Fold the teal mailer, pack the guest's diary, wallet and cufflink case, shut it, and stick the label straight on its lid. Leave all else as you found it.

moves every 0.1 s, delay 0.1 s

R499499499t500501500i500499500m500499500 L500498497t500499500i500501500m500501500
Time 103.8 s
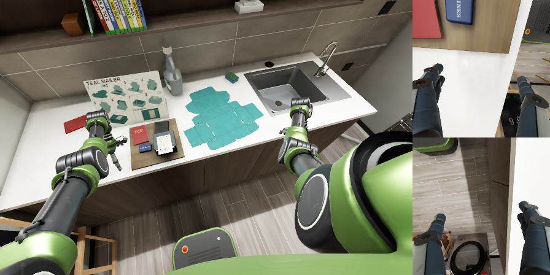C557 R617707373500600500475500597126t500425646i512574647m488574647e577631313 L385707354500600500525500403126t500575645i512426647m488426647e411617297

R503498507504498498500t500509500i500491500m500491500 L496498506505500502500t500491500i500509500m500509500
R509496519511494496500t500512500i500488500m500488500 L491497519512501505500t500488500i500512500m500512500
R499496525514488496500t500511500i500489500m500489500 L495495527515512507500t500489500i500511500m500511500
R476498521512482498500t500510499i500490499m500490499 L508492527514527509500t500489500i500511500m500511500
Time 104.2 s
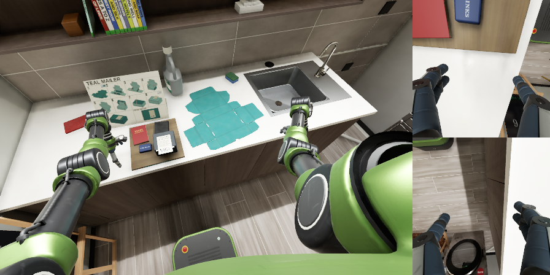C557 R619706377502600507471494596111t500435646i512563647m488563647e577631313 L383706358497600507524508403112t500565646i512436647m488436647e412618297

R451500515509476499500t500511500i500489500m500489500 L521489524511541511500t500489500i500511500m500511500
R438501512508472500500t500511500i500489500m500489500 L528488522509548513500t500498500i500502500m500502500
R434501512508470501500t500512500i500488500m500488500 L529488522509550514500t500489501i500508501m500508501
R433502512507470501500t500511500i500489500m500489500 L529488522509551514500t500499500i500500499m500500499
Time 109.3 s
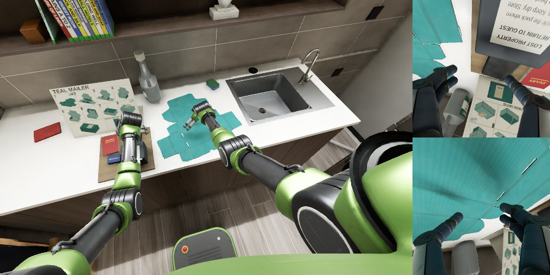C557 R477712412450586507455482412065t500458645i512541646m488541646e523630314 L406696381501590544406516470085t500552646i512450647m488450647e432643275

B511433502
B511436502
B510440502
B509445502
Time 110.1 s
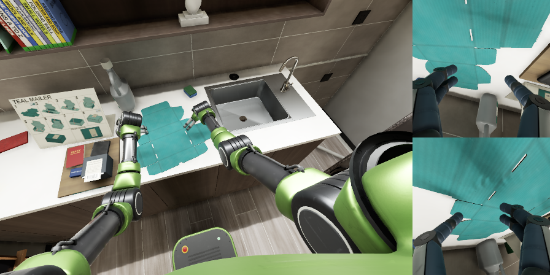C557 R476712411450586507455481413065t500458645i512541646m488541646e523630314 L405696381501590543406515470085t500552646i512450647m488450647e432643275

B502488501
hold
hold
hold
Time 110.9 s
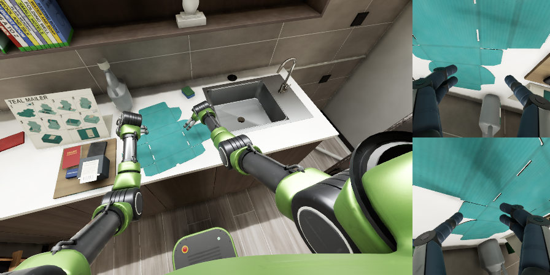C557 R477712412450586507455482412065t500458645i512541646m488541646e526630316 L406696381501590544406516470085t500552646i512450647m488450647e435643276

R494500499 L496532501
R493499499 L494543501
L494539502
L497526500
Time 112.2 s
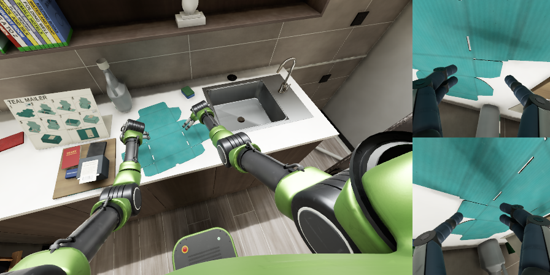C557 R475712412450586507455482412065t500458645i512541646m488541646e525629317 L404711382501590543406516470085t500552646i512450647m488450647e434642279

Re503526495 Le500520500
Re502528495 Le500523501
Re502528496 Le500523501
Re501527497 Le499523502
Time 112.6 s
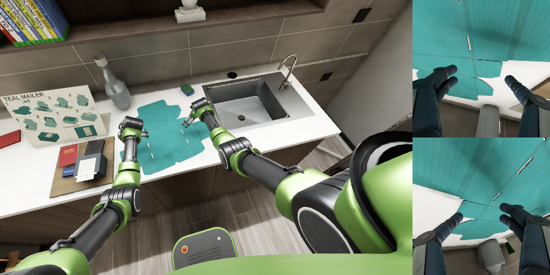C557 R475705412450586508455482413065t500458645i512541646m488541646e526632314 L404705382501590543406516470085t500552646i512450647m488450647e434642278

R500499499e501524499 Le499521502
Re500521500 L500499499e499519503
Re500516501 Le499514503
R501500499 L501500499
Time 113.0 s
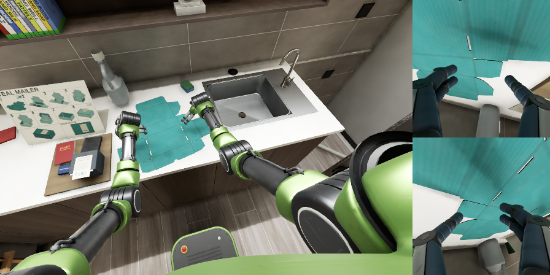C557 R475697412450586508455482413065t500458645i512541646m488541646e526634312 L404697382501590543406516470085t500552646i512450647m488450647e434642277

hold
L501500499
hold
R500499498
hold
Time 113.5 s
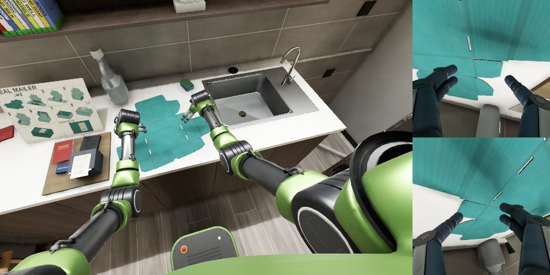C557 R475695412450586507455482413065t500458645i512541646m488541646e526634312 L404695382501590543406516470085t500552646i512450647m488450647e434642277

hold
R500509498500501501500 L499509498
R499518498 L499518498
R499523498 L498523498
R499520499 L499520498
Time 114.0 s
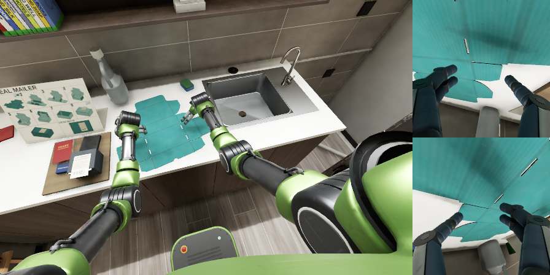C557 R474699412449586508455481413065t500458645i512541646m488541646e526634312 L403698382501590543406516470085t500552646i512450647m488450647e434642278

R500516499 L499516499
R500511499 L500512498
R500506498
hold
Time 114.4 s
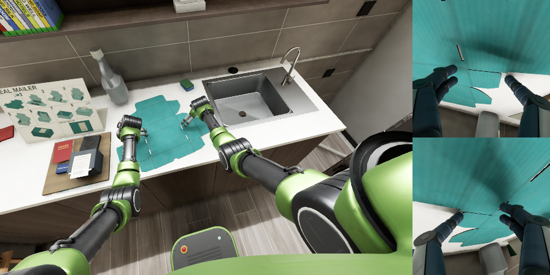C557 R474704412449586508455482413065t500459645i512541646m488541646e525632314 L403704382501590544406516470085t500552646i512450647m488450647e434642278

hold
R501504498
hold
R502504495t500498501 L502503498
R506503484499501500500 L509502491500501498500
R512503470 L517502483500502498500
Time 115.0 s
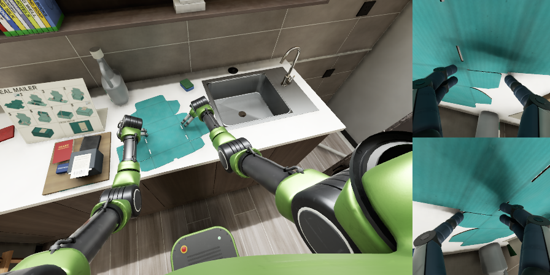C557 R474704413449586509455482413064t500459645i512541646m488541646e525632314 L403704382500590544406515470085t500552646i512450647m488450647e433642279

R517503461498503500500 L521502476500503498500t500501500
R520503459498504500500 L520502474500504499500
R521503460498505500500 L519502473499504499500t500499500
R522504459498505500500 L518502472499504498500
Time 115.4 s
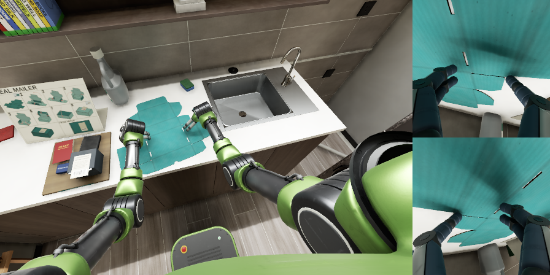C557 R478703403450586511452483414067t500456646i512541646m488541646e530643301 L408704376502590544405515473087t500554645i512450647m488450647e436647271

R523504457498505500500t500501500 L519502471499505498500t500498500
R524504455498505500500t500502500 L520502469500505498500
R525504453498505500500 L521502468500506499500t500498500
R525504453497505500500 L521502468500505499500t500498500
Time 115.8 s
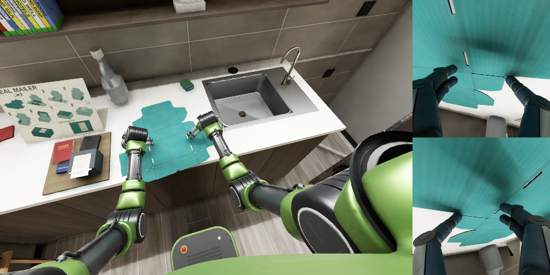C557 R485704389451586514447483417067t500457646i512541646m488541646e536651286 L414704367505590543403515479087t500553645i512450647m488450647e438651261

R525504454497505500500t500502500 L521502469500505499500t500498500
R524504456497505500500 L521501471500505499500
R522504459498505500500 L519501473499505499500
R519504462498505500500 L517501475499505499500t500498501
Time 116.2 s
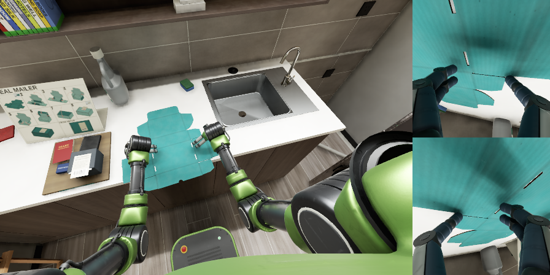C557 R493704375452586517442483420066t500458645i512541646m488541646e542656272 L420704357507590543402515485086t500552645i512450647m488450647e441655250

R516504467498504501500 L515501478
R514503473498503501500 L512501482500503498500
R509503482 L508502488
R505504490498501500500 L505502493
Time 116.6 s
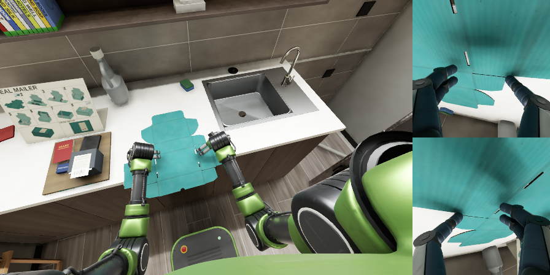C557 R499704364452586519439483423066t500458645i512541646m488541646e547658260 L425704350509590542402515489086t500553646i512450647m488450647e442657242

hold
Lt500497500
hold
hold
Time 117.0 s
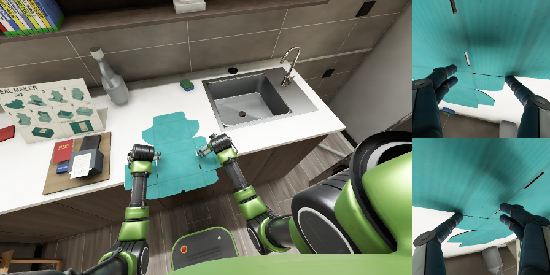C557 R500704363452586519438483423065t500458645i512541646m488541646e548658258 L426704349510590543402515490086t500553646i512450647m488450647e442657241

R501503498 L501502500 B498501500
R500503501 L501502503 B496501500
R499503504 L499502506 B493500500
R498504507 L499502508t500497501 B490500500
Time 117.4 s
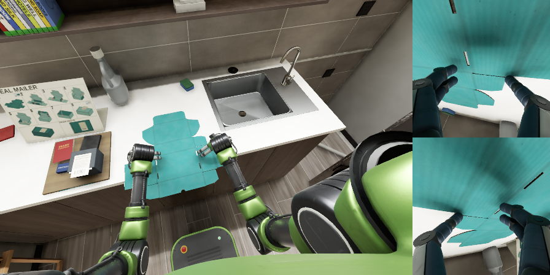C557 R500704363452586519438483423066t500458645i512541646m488541646e548658258 L426704349510590542402515490086t500552645i512450647m488450647e442657241

R497504510 L498502511 B487500500
R497504512 L498502513 B486501500
R496504513 L497502514 B485500500
R496504515 L496502516 B485501499
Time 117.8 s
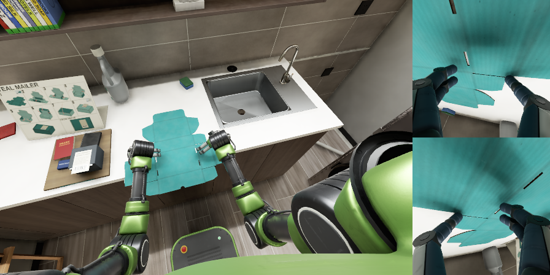C557 R498704368452586519438483423067t500457645i512541646m488541646e546657263 L425704354510590542402515491086t500552646i512450647m488450647e441656246

R496504515t500502501 L496502516 B485500499
R497504514t500503501 L497502515 B487501500
R497504512 L497502513 B488500500
R497504509 L498502511t500497500 B491500500
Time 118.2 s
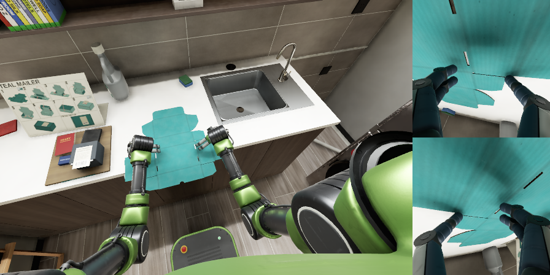C557 R497704373452586519438483423066t500457646i512541646m488541646e544657269 L424704360510590542402515490086t500552646i512450647m488450647e441655252

R497504506t500502500 L499502508 B493500500
R499504503 L500502505 B496500500
R499504501
hold
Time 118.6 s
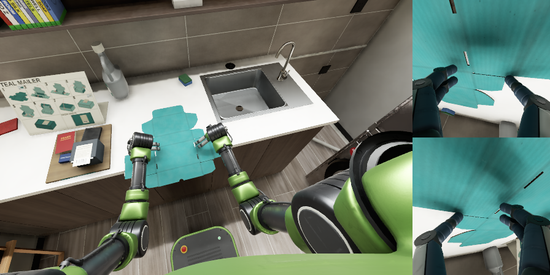C557 R496704377453586519438483423065t500458646i512541646m488541646e542656272 L423704363510590542402516490085t500552645i512450647m488450647e440654255

hold
R501490501500500500500t500493500i500507500m500507500 L499490500500500500500t500498500
R502482502500498501500t500482500i500516500m500516500 L501482500499501500500t500493500i500505500m500505500
R504480507500489505500t500481499 L514482496495506502500t500485500i500511500m500511500
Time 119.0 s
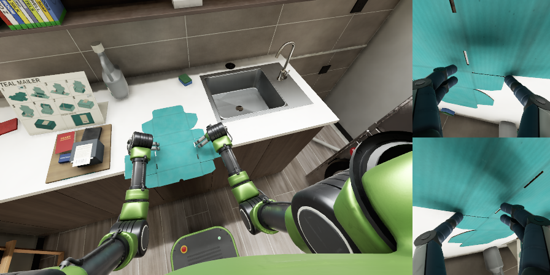C557 R497703377453586519438483424071t500456646i512544647m488544647e543656272 L422702363510590542402515490084t500550645i512450647m488450647e440654255

R507487509500478509500t500489500 L531491489490512504500t500477498i500518499m500518499
R510493511501471512500t500497500 L546499483486516507500t500502500i500500499m500500499
R511495512501469514500 L552503481485518507500t500510500i500495500m500495500
R511496513501470514500 L552505481485517507500
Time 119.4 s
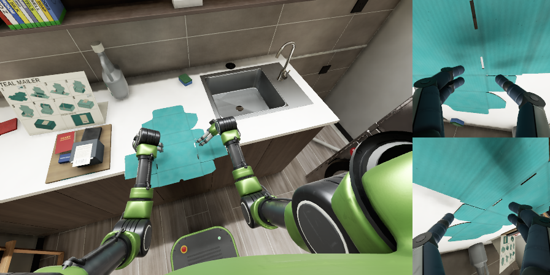C557 R499698379441581506460478411098t500441646i512556647m488556647e544655275 L433700359509595530400509501061t500538645i512460646m488460646e443653255

R509495513502472513500 L547507482485516506500i500496500m500496500
R505496509502480509500 L541508484487514506500
L535509487489512504500
L523509491493508503500
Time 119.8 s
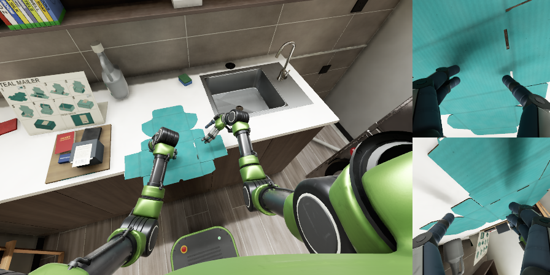C557 R501697383432572488492476403098t500442646i512556646m488556646e546652285 L448702352505599512402503519076t500547645i512454646m488454646e447653256

R500499497 L511509494497504501500
L502510497
L500511498501500500500
L500508498505500501500
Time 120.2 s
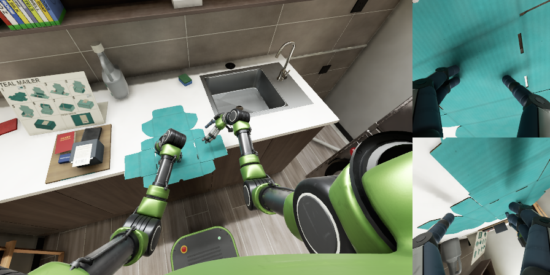C557 R501697383431572487493476403098t500442646i512556646m488556646e546652287 L453705351503600508403502524076t500547645i512454646m488454646e449652258

L500508498510500502500
L500508497514500503500i500500501
L499508497516500503500t500500501
L500508497516500504500i500500502
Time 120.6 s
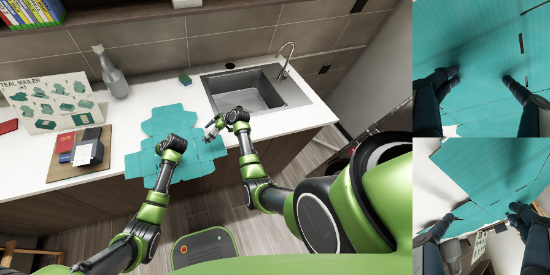C557 R501697384431572488493476403098t500442646i512556646m488556646e546652288 L453705351501598519403496524077t500547645i512454645m488454646e448654254

L500508497516500504500
L500508498516500504500
L500508498515500504500i500500502
L499508499511500502500
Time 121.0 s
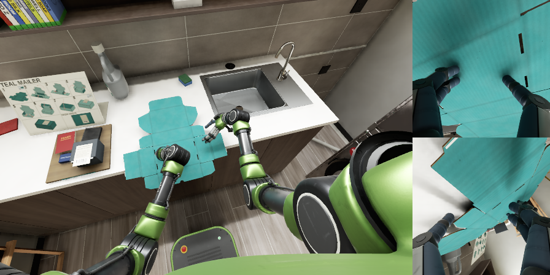C557 R501697384431572488493476403098t500442646i512556646m488556646e546652288 L453705350496593537403487522077t500547645i512454646m488454646e447656245

L499508501506500501500i500500502
hold
hold
hold
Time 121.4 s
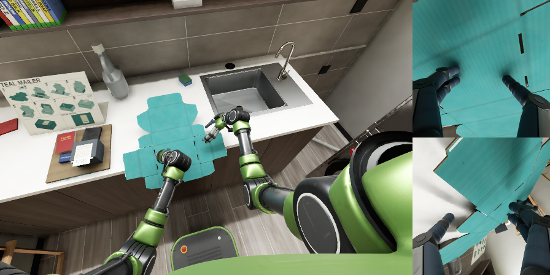C557 R501697384431572488493476403098t500442646i512556646m488556646e546652288 L453705350495590543404484522077t500547646i512454647m488454646e446657241

hold
R499501501
R498502502
Li500499501
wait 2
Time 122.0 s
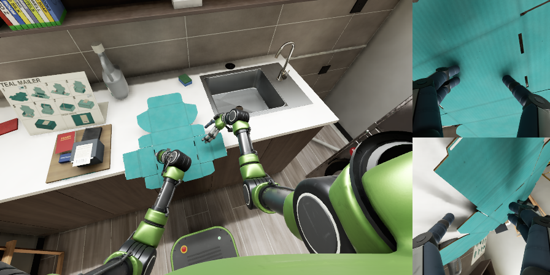C557 R501697384431572488493476403098t500442646i512556646m488556646e546652289 L453705350495590543404484522077t500548646i512454647m488454646e446657241

R487501497
R476501492
R473495487501499501500
R479486485503498502500
R488477484506496503500 Li500498501
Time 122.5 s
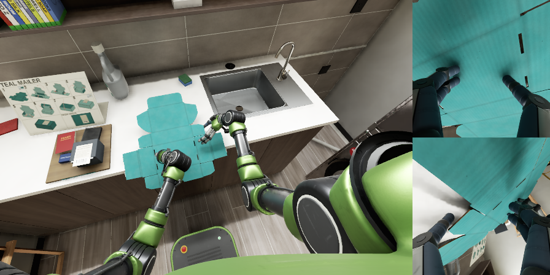C557 R495697382431572488493477403098t500442646i512556646m488556646e544652287 L453705350495590543404484522077t500548646i512454647m488454646e446657241

R491472484508494504500
R488473483509493505500t500501500
R481477483509493506500
R474485484508494504500
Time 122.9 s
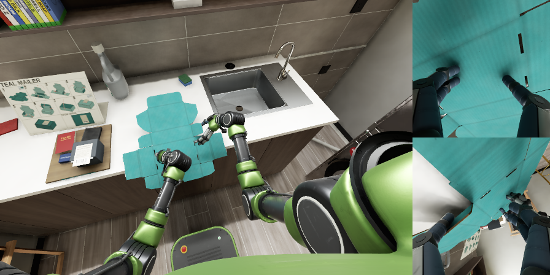C557 R491689377430570489498483401098t500441646i512556646m488556646e544654281 L453705350495590543404484521077t500547645i512454647m488454646e446657241

R468492487507496501500 Lt500500501
R464500490504499498500
R463506493502501496500t500502500
R466513496501502495500
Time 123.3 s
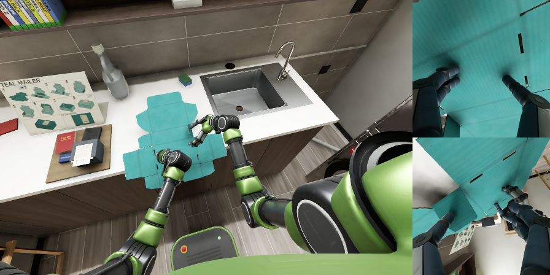C557 R483684372428569492505493400098t500441646i512556646m488556646e543655276 L453705350494590543404484521077t500547646i512454647m488454646e446657241

R471517500501502495500
R478520503501502496500
R483520504500501497500 Li500498501
R490514503 Lt500500499
